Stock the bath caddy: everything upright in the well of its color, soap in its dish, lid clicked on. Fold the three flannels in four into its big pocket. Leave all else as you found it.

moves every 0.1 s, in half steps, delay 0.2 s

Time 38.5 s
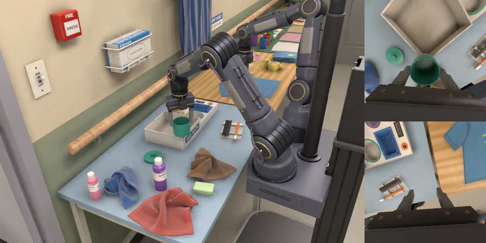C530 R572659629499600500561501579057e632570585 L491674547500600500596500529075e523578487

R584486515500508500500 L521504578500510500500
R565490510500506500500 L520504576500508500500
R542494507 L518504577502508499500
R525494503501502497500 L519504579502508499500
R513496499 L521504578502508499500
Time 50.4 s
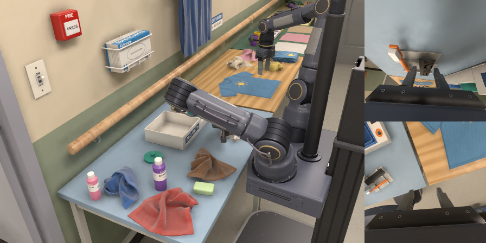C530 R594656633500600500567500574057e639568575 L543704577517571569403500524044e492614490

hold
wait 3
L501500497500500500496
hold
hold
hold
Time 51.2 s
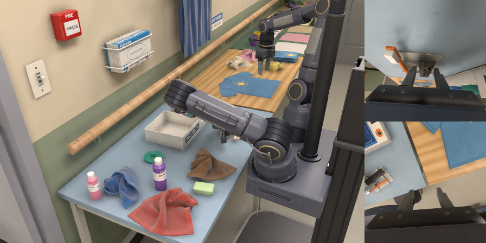C530 R594656633500600500567500574057e639568575 L543705578517571569403500524044e492616491

L500498500502500499496
hold
L501498497500500500496
L501498497
L501498497500500500496
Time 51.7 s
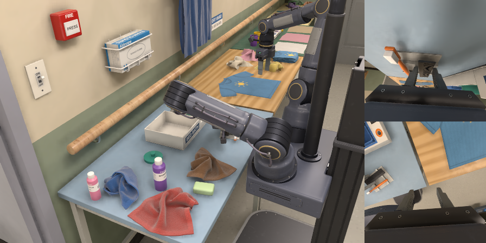C530 R594656633500600500567500574057e639568575 L543705578517570569403500524032e492616490

hold
L502500499500500500496
hold
hold
L499498498500500500506
hold
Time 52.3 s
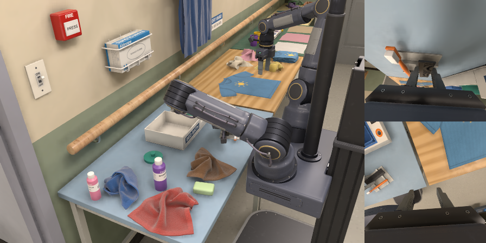C530 R594656633500600500567500574057e639568575 L543705578517571569403500524031e492616491

hold
L501492497
L501484497
L501472497
L501462497
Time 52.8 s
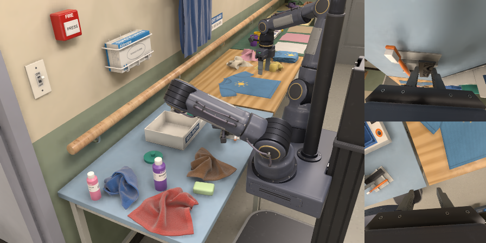C530 R594656633500600500567500574057e639568575 L543703578517571569403500524031e492614490

L500450496
L500446496
L497446499502504504500
L496452502503508507500
L494458507505514513500
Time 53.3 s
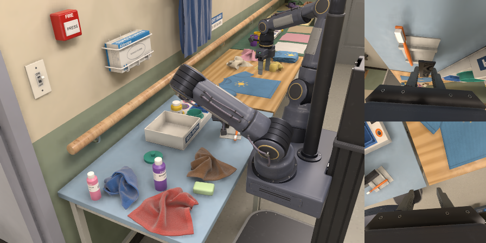C530 R594656633500600500567500574057e639568575 L542691578517571569403499525031e501599487

L493466509505520517500
L490474513506524521500
L489476515507526523500
L487478516508528525500
L487478516508528525500
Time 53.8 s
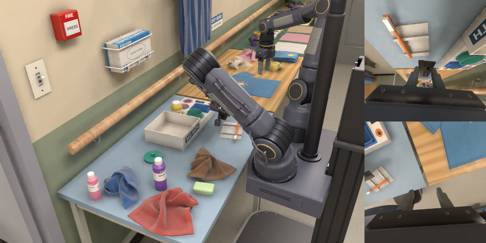C530 R594656633500600500567500574057e639568575 L540683581519570569411483542031e511588487

L489480515508528525500
L489480515508526525500
L490478517509528527500
L490478517509528527500
L489478515508526525500
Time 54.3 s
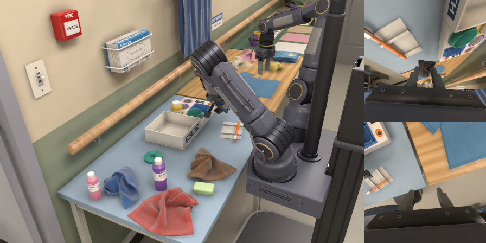C530 R594656633500600500567500574057e639568575 L537678586520569569431461560031e516584488

L487478516508528525500
L489478515508528525500
L489480515508528525500
L489478515508528525500
L487478516508528525500
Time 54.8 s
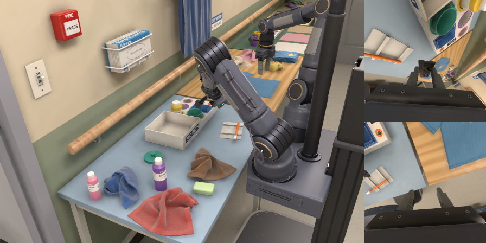C530 R594656633500600500567500574057e639568575 L534673590522569569458443571031e518582489

L489478515508528525500
L489480515508528525500
L489478515508528525500
L489478515508526525500
L490478517508528525500
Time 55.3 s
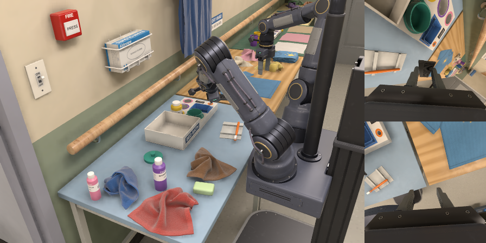C530 R594656633500600500567500574057e639568575 L530668595524570568491432573031e518582490

L490480517508528525500
L488484518508526525500
L489486520510526524500
L490490523511528526500e479520513
L490494528511528526500e477522518
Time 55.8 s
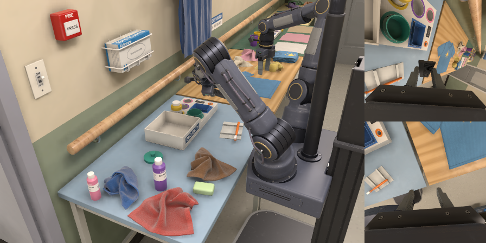C530 R594656633500600500567500574057e639568575 L527663600524570567524429566031e517584492

L491498530510528524500e480524521
L491500530510528524500e484524524
L489500531512528523500
L489500531512528523500
L491500530510526524500
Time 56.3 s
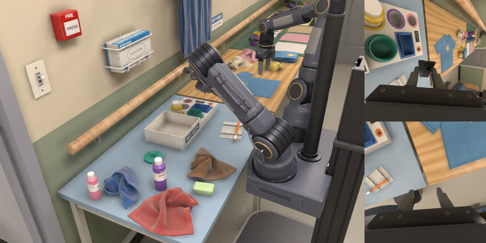C530 R594656633500600500567500574057e639568575 L525663608526570567555433549031e512590497

L491500530510526524500
L491500532512528523500
L489500531512528523500
L489500531510528524500
L491498530510528524500
